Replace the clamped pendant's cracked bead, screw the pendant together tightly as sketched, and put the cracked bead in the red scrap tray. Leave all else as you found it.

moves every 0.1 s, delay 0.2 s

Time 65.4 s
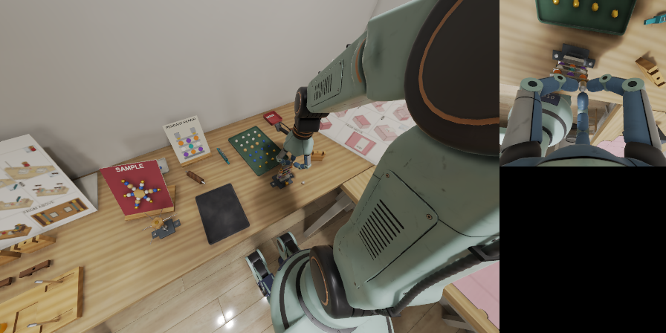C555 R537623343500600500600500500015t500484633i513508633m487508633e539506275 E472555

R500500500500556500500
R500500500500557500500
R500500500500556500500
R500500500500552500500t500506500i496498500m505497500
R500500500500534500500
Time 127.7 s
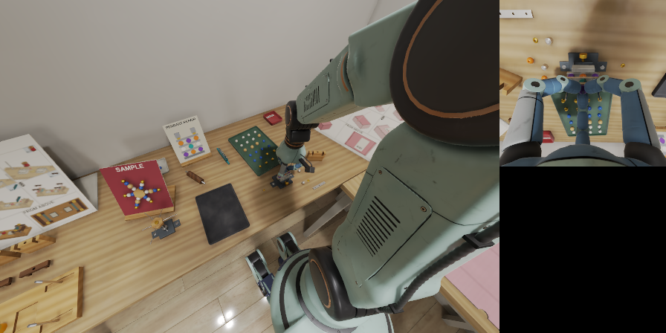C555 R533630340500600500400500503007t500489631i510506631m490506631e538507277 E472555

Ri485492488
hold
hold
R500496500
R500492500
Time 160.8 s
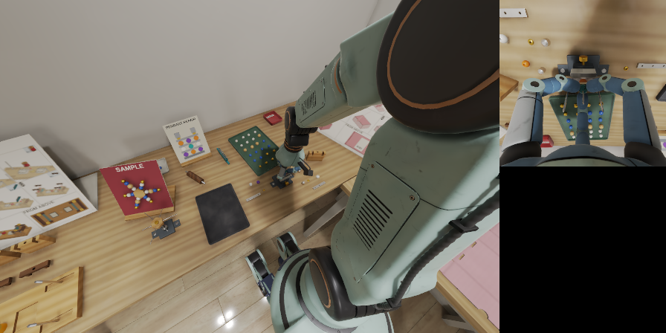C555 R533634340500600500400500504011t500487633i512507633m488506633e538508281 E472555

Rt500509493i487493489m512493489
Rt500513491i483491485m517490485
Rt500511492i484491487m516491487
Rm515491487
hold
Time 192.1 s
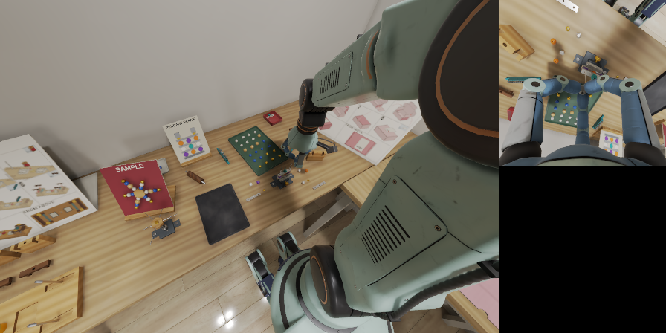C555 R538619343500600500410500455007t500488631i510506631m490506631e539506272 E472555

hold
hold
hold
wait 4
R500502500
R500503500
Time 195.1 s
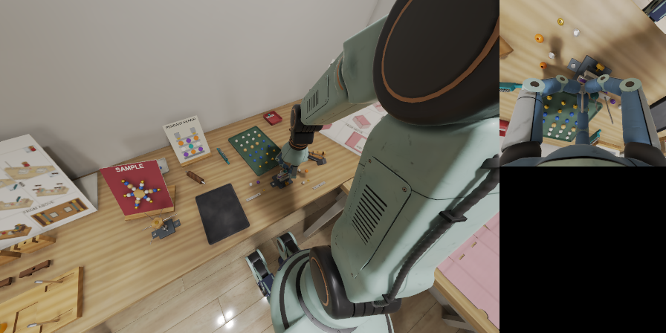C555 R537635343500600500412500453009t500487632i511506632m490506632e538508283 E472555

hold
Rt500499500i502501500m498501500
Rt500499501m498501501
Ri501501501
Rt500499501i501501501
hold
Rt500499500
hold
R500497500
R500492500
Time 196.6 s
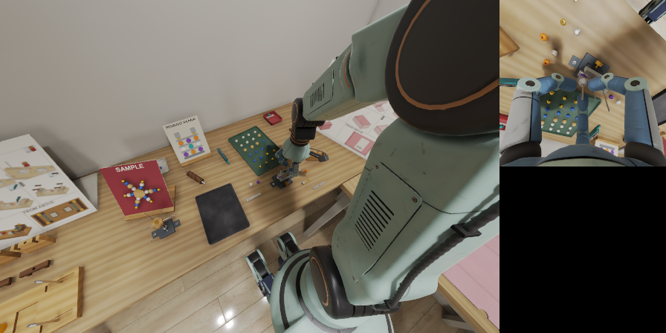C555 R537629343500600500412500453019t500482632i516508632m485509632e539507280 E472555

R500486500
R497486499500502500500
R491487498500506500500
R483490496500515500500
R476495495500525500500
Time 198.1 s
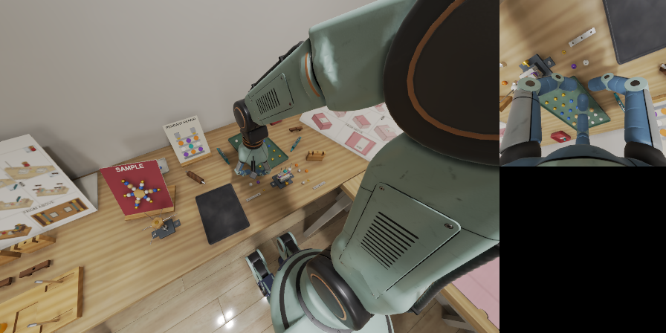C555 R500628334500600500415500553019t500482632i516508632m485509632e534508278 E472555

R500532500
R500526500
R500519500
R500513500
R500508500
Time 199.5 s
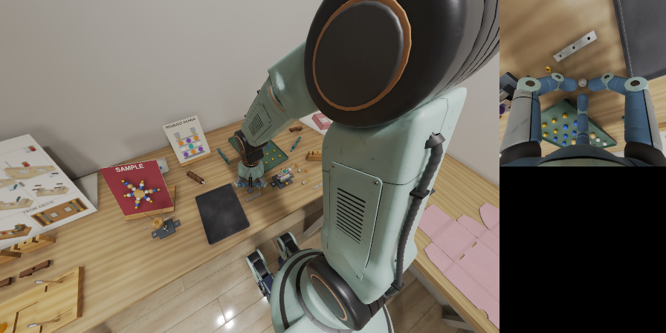C555 R499646334500600500415500553019t500482632i516508632m485509632e527513290 E472555

R500508500
R501508500
R501507499
R500506500
R500504500
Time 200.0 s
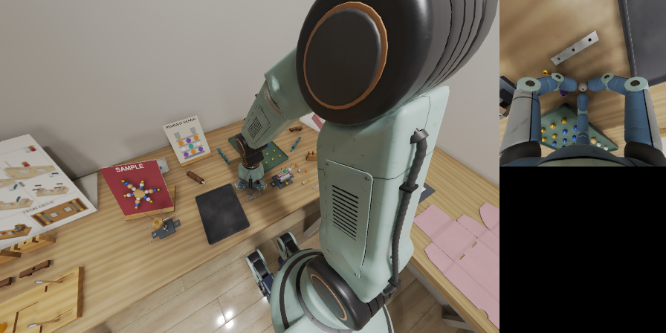C555 R500649334500600500415500553019t500482632i516508632m485509632e526514293 E472555

hold
R500500500
Rt500505500i496498500m504498500
hold
Rt500505500i496498500m504498500
Rt500504500i496498500m504497500
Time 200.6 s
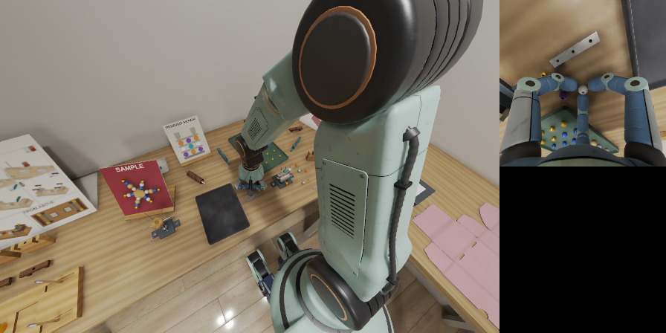C555 R500650334500600500415500553018t500483632i515508632m485508632e525515293 E472555

Rt500499500i499500500m501499500
Rt500504497i493496495m507496495
Rt500509493i487493489m513493489
Rt500512491i483491486m516491486
Ri485491487
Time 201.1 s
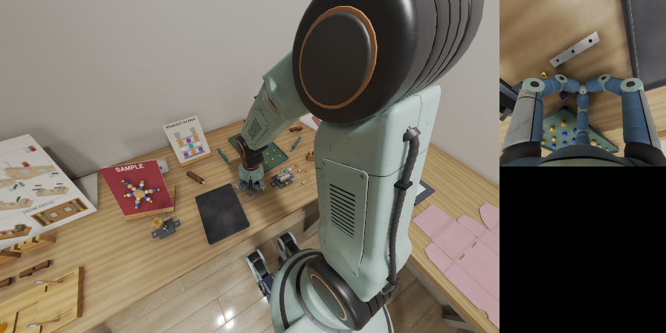C555 R500650334500600500415500553009t500487632i511506632m489506632e525515293 E472555

hold
Rt500510493i486492488
hold
hold
R500496500
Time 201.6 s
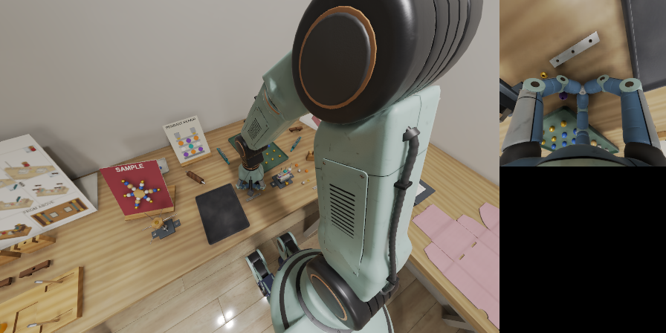C555 R500650334500600500415500553007t500488631i510506631m490505631e525515293 E472555

R500492500
R500490500
R500488500
R500484500
R500478500
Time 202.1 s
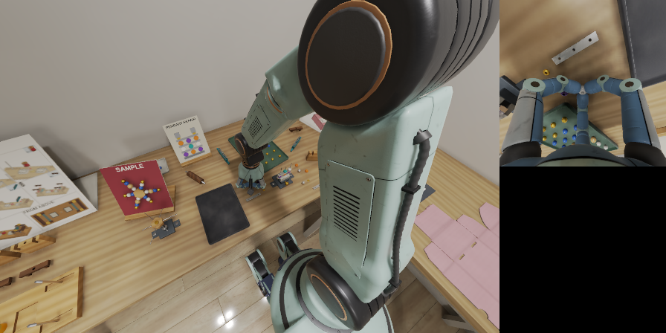C555 R500647334500600500415500553007t500488631i510506631m490505631e527513290 E472555

R500470500
R500463500
R502458501
R507458501
R520466503
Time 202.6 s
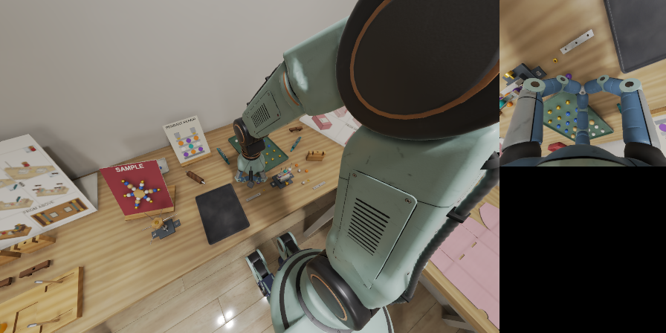C555 R500631334500600500415499553007t500488631i510506631m490505631e534508279 E472555

R533477504
R541489505
R542497505i486491489
R537500504
R531501504
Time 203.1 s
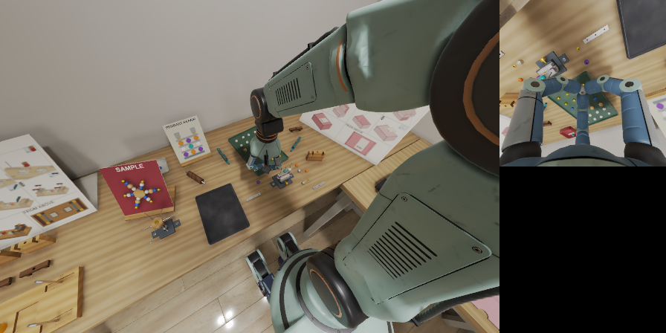C555 R515618336499600500415499552007t500488631i510506631m490505631e540505269 E472555

R523504503
R514508502
R507508501
R502506500
R500504500
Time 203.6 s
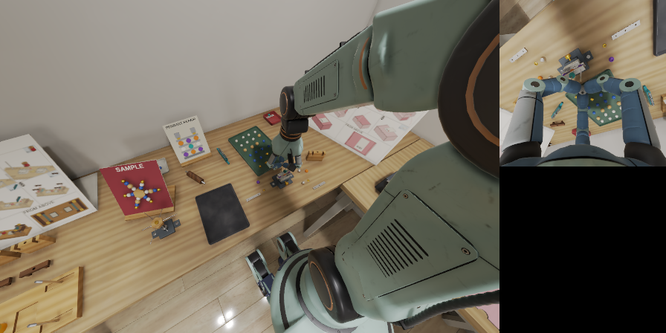C555 R527620338499600500415499553007t500488631i510505631m490505631e539505269 E472555

hold
R500500500
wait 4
R500501500
R500503500
R499504500
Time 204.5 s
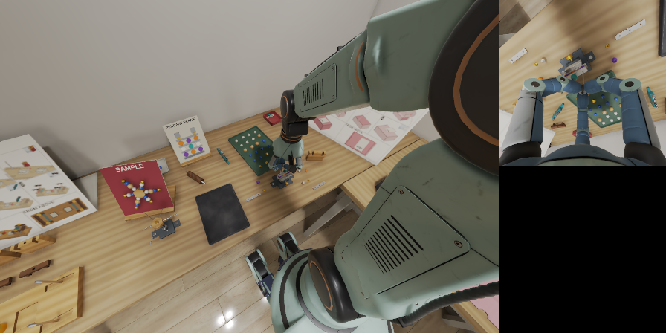C555 R528621338500600500415499553007t500488631i510505631m490505631e539505270 E472555

R499504500
R500504500
R500504500
R500506500
R500509500
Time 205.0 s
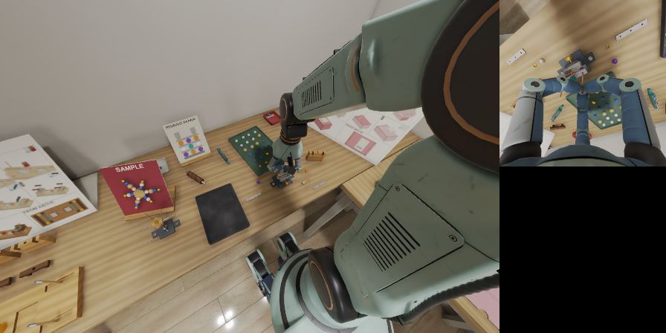C555 R528623338500600500415500553007t500488631i510505631m490505631e539505271 E472555

R500512500
R500514500
R500515499
R500515500
R500513500
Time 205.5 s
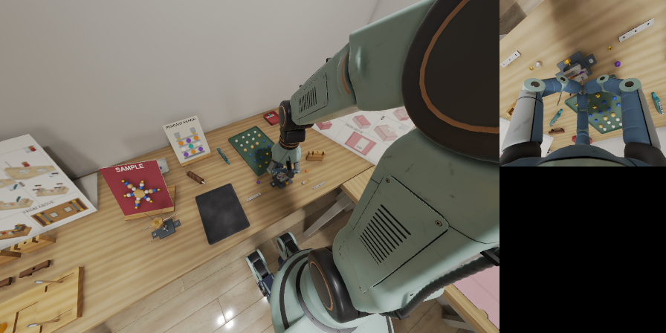C555 R528629338500600500415500553007t500488631i510505631m490505631e538506276 E472555

R500510500
R500505500
hold
hold
Rt500505497i493495495m508496495
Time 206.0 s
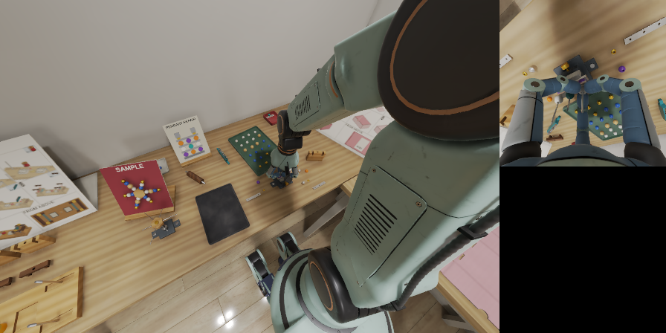C555 R527635338500600500415500553007t500488631i510505631m490505631e537507280 E472555

Rt500501500i499500500m501500500
Rt500498500i502501500m498501500
Rt500496499i503502499m497502499
hold
Rm498501500
Rt500499501i502501501m498501501
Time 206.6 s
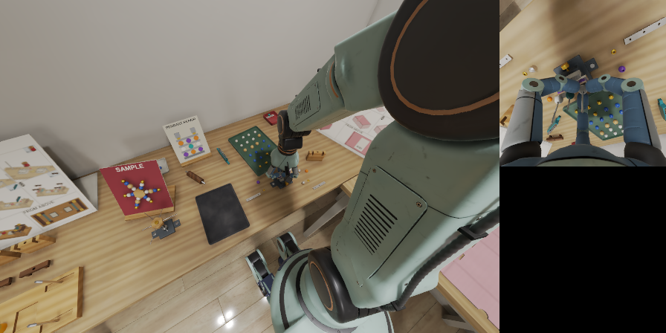C555 R528635338500600500415500553012t500486631i513507632m488507631e537507279 E472555

Rt500499501m498501501
Rt500499501i501501501m498501501
Rt500499501i501501501
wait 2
R500495500
R500490500
R500487500
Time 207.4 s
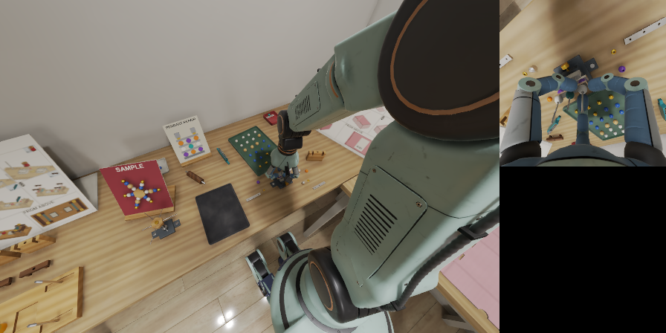C555 R528634338500600500415500553019t500482632i515509632m485509632e537507279 E472555

R500486500
R500485500
R500485500t500498500i502501500m498501500
R500486500
R499486500499501500500t500498500
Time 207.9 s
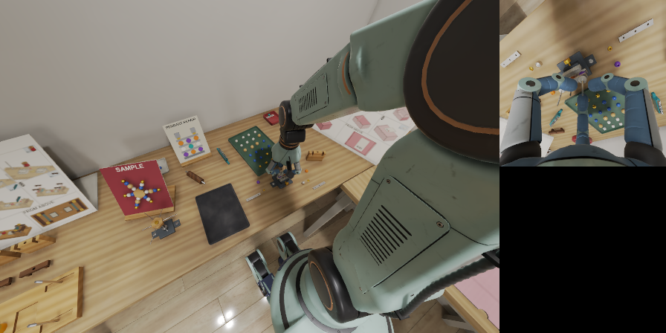C555 R527626338500600501415499553020t500482632i516509632m485509632e539506273 E472555

R495486497499503500500
R489487494500506500500
R481492488500513500500
R474498484500519500500
R468500481500521500500
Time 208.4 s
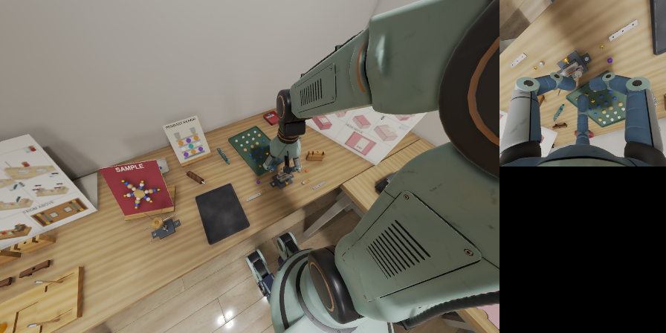C555 R523619335500600500421500561023t500480633i517510632m483510632e540505267 E472555

R464501479500522500500
R465505478500522501500
R468511480500520501500
R478523487500512501500
R487534493
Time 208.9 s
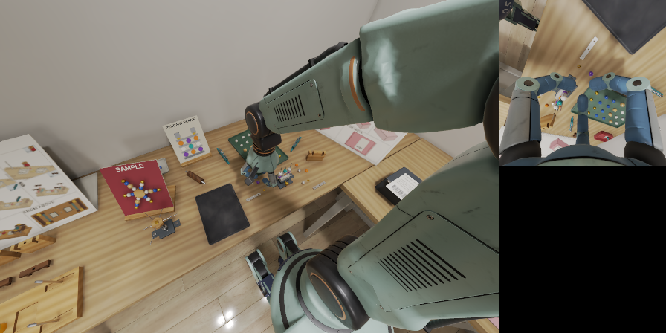C555 R505622324501600501451500587023t500480633i517510632m483510632e542504267 E472555

R495538497
R499536499
R500530499
R500524500
R500517500
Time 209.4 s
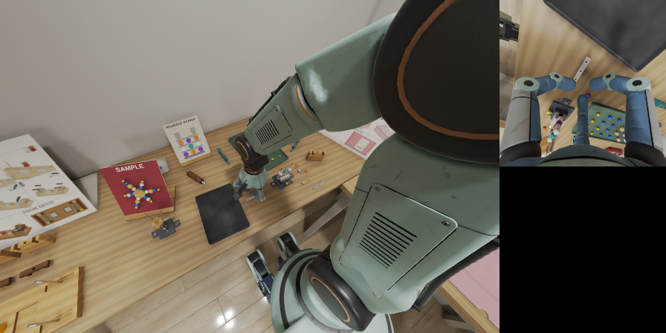C555 R502640322500600500454500589023t500480633i517510632m483510632e533508279 E472555

R500510500
R500505500
hold
hold
hold
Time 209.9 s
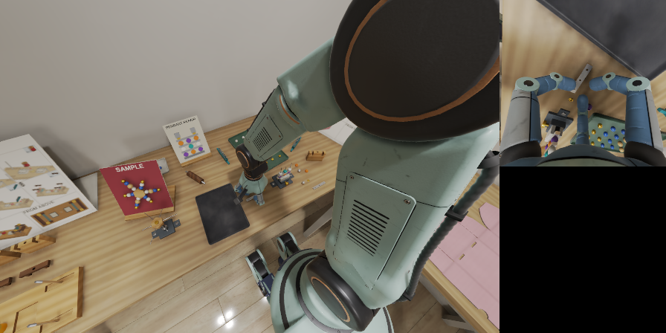C555 R502645322500600500454500589023t500480633i517510632m483510632e530510283 E472555

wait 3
R500503500
R500506500
R500508500
R500508500
R500507500
R500506500
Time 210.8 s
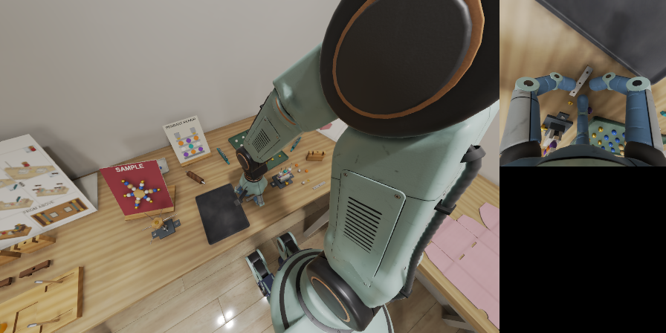C555 R502648322500600500454500589023t500480633i517510632m483510632e529511286 E472555

R500504499499500500500
hold
R500500500
Rt500505500i496498500m504498500
hold
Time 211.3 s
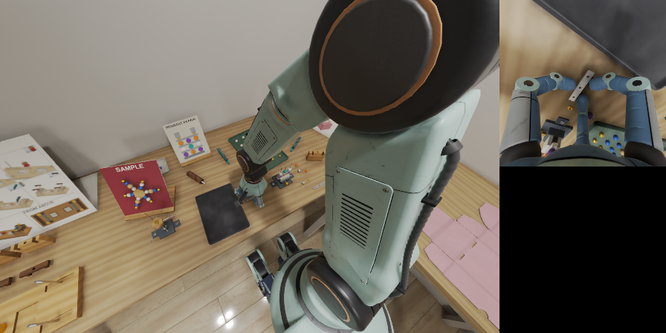C555 R502650322500600499454501589023t500480633i517510632m483510632e527512287 E472555

Rt500505500i496498500
Rt500504500i496498500m504498500
Rt500501500i496498500m504498500
Rt500499500i500499500m504497500
Ri501500500m504497500
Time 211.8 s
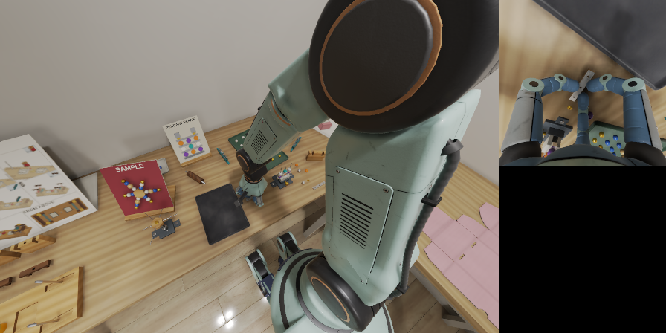C555 R502650322500600499454501589013t500486633i512508633m488508633e527512287 E472555

Rm504497500
Rt500502499i497498499m501499499
hold
hold
Ri499499499m499499499
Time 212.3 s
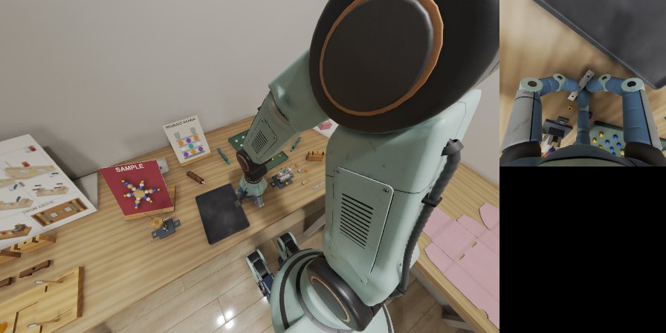C555 R502650322500600499454501589010t500484633i511507633m491506633e527512287 E472555

hold
hold
R500496500
R500492500
R500490500
R500489500
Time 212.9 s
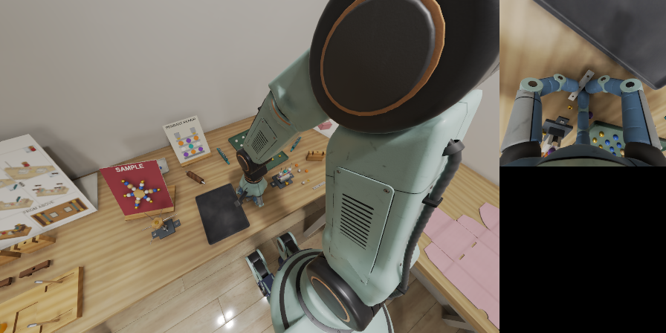C555 R502649322500600499454501589010t500485633i510507632m490507632e528511287 E472555

R500485500
R500479501
R500472501
R500465500
R501460500t500502499i501498500m500498500
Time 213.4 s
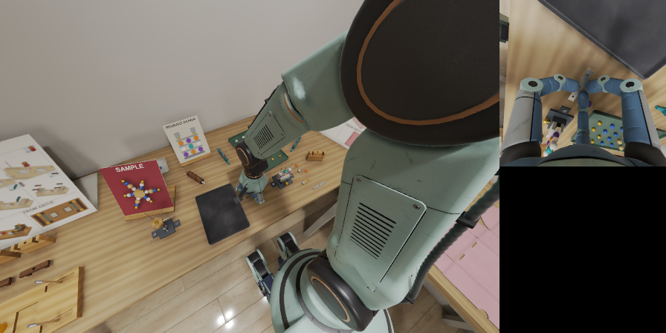C555 R502640322500600500454500589010t500485633i510507632m490507632e534508278 E472555

R504459503
R514466510
R525474517i499499499m501499499
R534486522
R539495524
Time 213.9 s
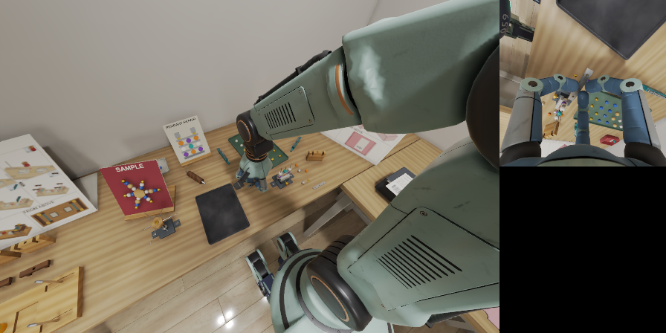C555 R506620325499600499454500589010t500485633i511506632m490506632e542504265 E472555

R538500524
R534500522501499499500
R530501519
R525502516
R518505512500500499500
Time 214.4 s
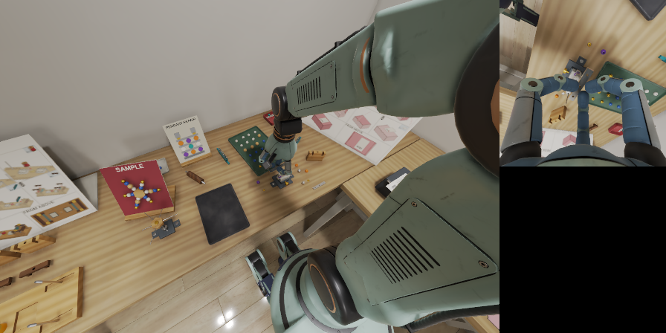C555 R525618337499600500453500588010t500485633i510507632m491506632e540505268 E472555

R511508507
R505508503
R501506501
hold
hold
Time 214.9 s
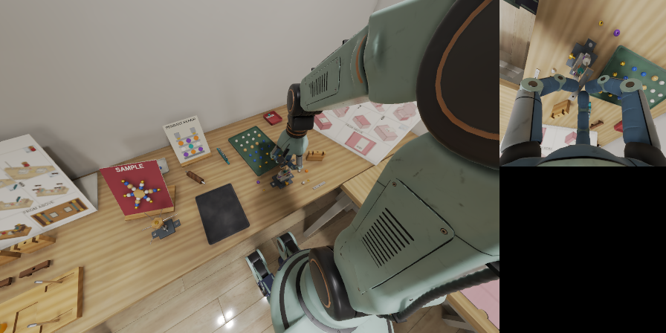C555 R532621341500600500453500588010t500485633i510507632m491506632e539506272 E472555

hold
hold
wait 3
R500502500499500502500
R501503500498499504500
R501503500497499504500
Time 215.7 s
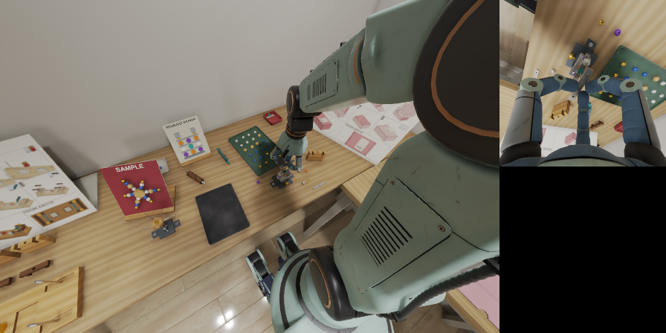C555 R532621341499600499453500588010t500485633i510507632m491506632e539506273 E472555

R500503500498500504500
R499504500
R500504500
R500505500
R500507500
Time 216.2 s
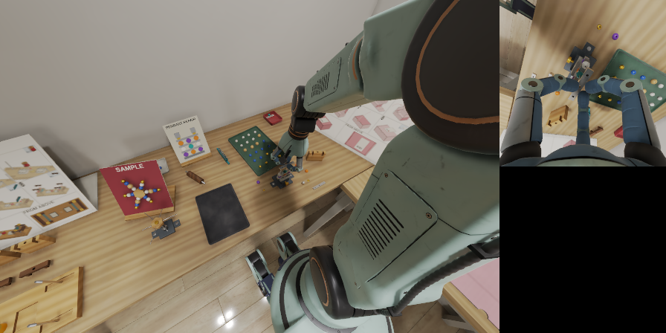C555 R532623341494600497452500588010t500485633i510507632m491507632e539506275 E472555

R500509500
R500509500
R500509500
R500508500
R500508500
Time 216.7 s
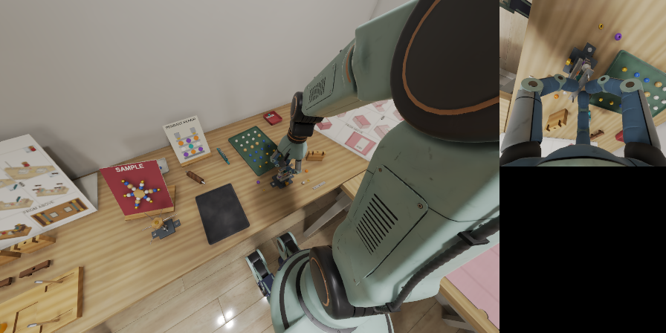C555 R532628341494600497453500588010t500485633i510507632m491507632e539507279 E472555

R500507500
R500504500
hold
hold
hold
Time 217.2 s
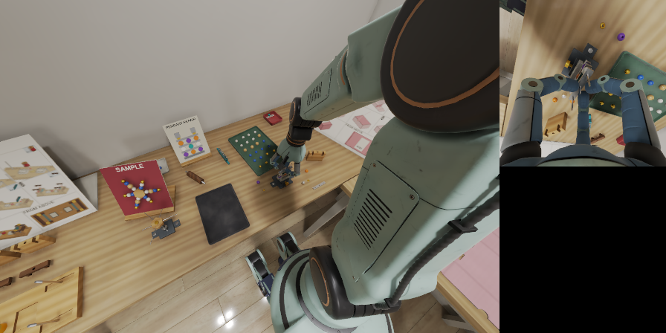C555 R532631341494600497453500588010t500485633i510507632m491507632e538508281 E472555

hold
Rt500501500i500499500m500499500
Rt500501500i499500500m501500500
Rt500498500i502501500m498501500
Rt500495500i504502500m496502500
Rt500494500i506503500m493504500
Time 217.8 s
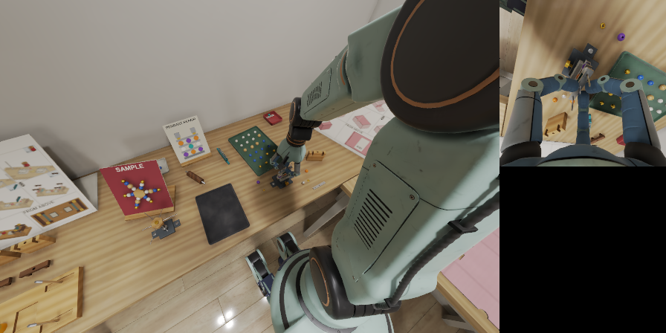C555 R532631341494600497453500588009t500485633i510507632m491507632e538508281 E472555

Rt500497500i505503501m494503501
Ri504502501m495502501
hold
hold
Rm499500500
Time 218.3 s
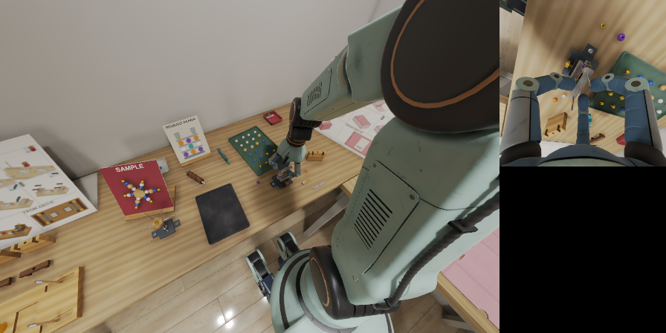C555 R532631341494600497453500588023t500480633i516510632m484510633e538508281 E472555

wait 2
R500495500
R500491500
R500488500
R500487500
R500486500
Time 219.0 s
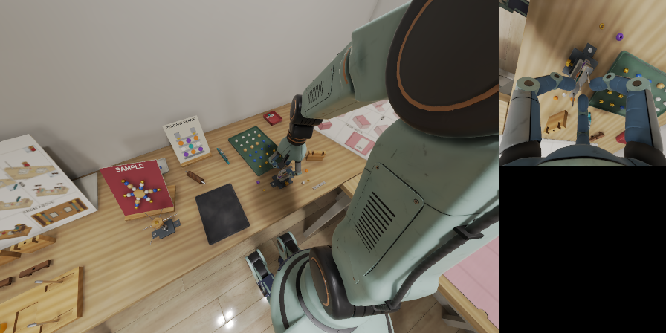C555 R532627341494600497452500588024t500480633i517510633m483510633e539507278 E472555

R499486500500499500500t500501500i500499500m501499500
R494487499500494500500t500502499i498498499m502499499
R488488498500487499500t500501500i500499500m500499500
R482492498500474499500t500502499i498499499m502499499
R478497497501461499500t500499500i499500500m501500500
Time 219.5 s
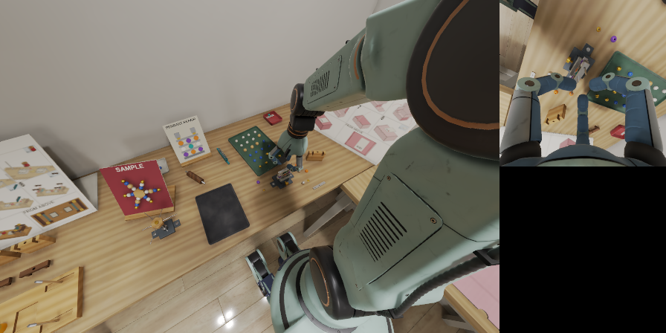C555 R529620341495600496444500583021t500481632i516509632m484509632e539506273 E472555

R476500496502455499500t500501499i498499499m502499499
R476500495502455499500t500500501i500500501m500500501
R475501495502454499500
R476502496502456500500
R478506496502459500500
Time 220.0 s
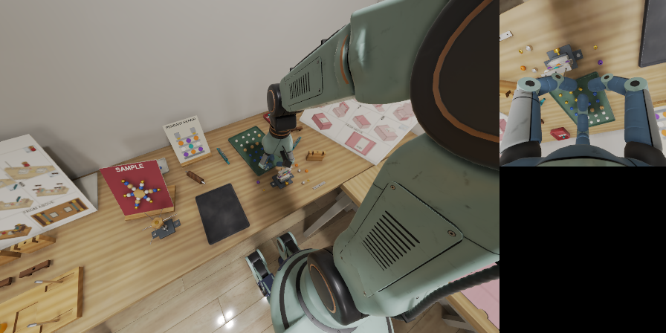C555 R517619338500600498402500518020t500482633i515509633m485509633e538506273 E472555

R481513496501465500500
R486523498501479501500
R491532499500493501500
R496536499
R499535499
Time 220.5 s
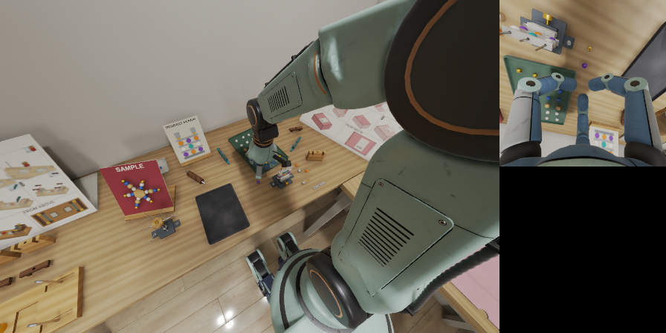C555 R508627337500600500405500468020t500482633i516509633m484509633e536507276 E472555

R500531499
R500524500
R500517500
R500511500
hold
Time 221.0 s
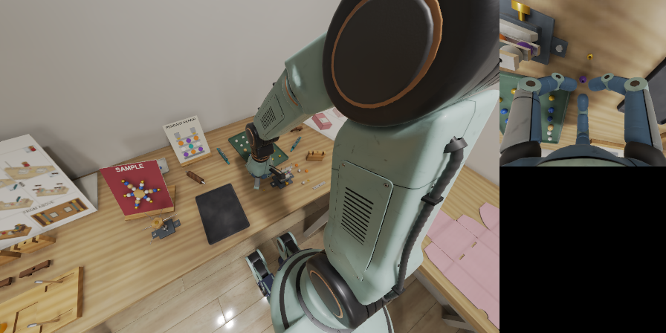C555 R507644337500600499405500469020t500482633i516509633m484509633e531511288 E472555

hold
R500500500
hold
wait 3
R500503500
R500506500
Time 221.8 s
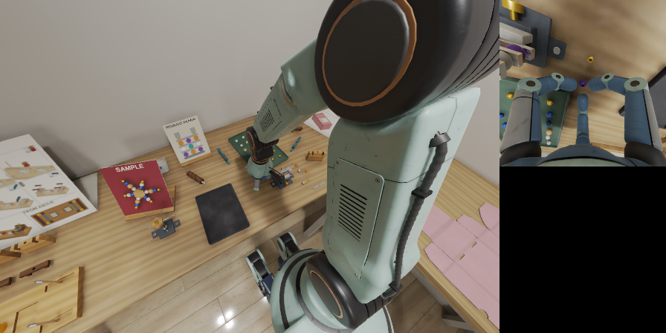C555 R507646337500600500405500469020t500482633i516509633m484509633e530513290 E472555

R500508500
R500508500
R500507500
R500506500
hold
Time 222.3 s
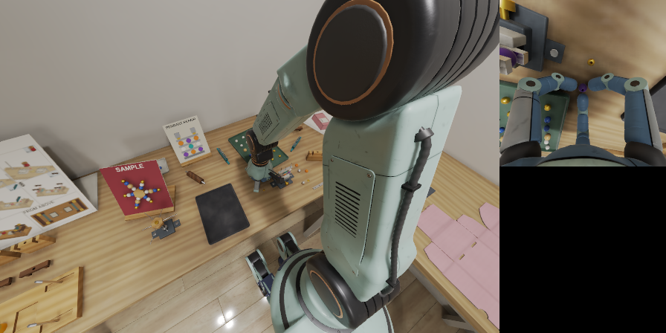C555 R507649337500600500405500469020t500482633i516509633m484509633e528514293 E472555

R500501500
Rt500505500i495497500m505497500
hold
Rt500505500
Rt500505499i495497499m505497499
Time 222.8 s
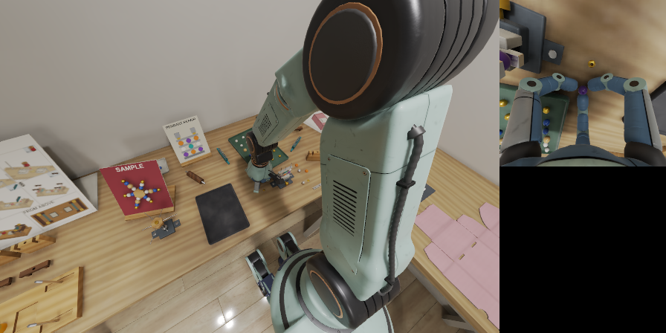C555 R507650337500600500405500469013t500485633i513507633m487507633e528515294 E472555

Rt500502498i496498497m504498497
Rt500506495i490494492m510494492
Rt500511491i484491486m516491486
Rt500512491i483491486m517490486
Ri484491487m516491487
hold
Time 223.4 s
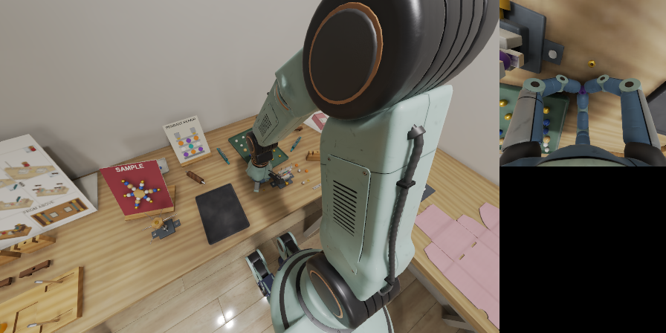C555 R507650337500600500405500469007t500488632i510505632m490506632e528514294 E472555

hold
R500496500
R500492500
R500490500
R500488500
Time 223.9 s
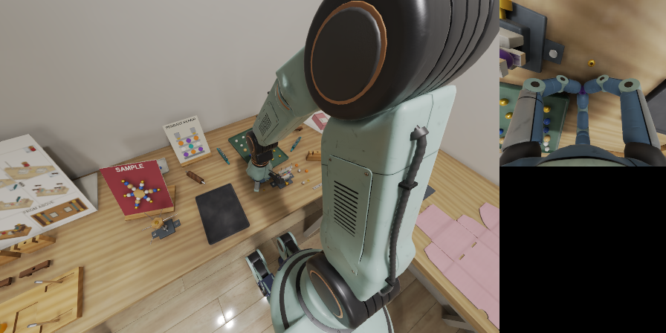C555 R507649337500600500405500469007t500488631i510505631m490506632e529514293 E472555

R500484500
R500479501
R500472500
R501465500
R502460500
